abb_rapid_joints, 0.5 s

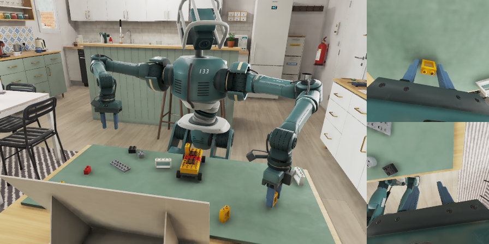R joints 120 72 -122 125 -84 83 33, 360 -305 109, 0 0 -100, 28 -96 0, 46. L joints 99 63 -115 81 -83 75 -91, 489 435 34, -1 1 -100, -95 30 1, 46. Torso joints 350. Base. Camera 1196 424 546, -86 -37 -36, -40 92 1
T_ROB_R: MoveAbsJ [120.4,72.2,-121.8,124.6,-84.2,82.7,33.1], vmax, fine, tool0;
T_ROB_R: g_MoveTo 45.9;
T_ROB_L: MoveAbsJ [99.3,62.6,-115.4,81.0,-83.3,74.6,-90.6], vmax, fine, tool0;
T_ROB_L: g_MoveTo 45.5;
Set_torso [350.4];
Set_base [0.0,0.0,0.0];

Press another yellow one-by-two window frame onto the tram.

T_ROB_L: MoveAbsJ [99.3,62.6,-115.4,81.0,-83.3,74.5,-90.6], vmax, fine, tool0;
T_ROB_L: g_MoveTo 21.4;
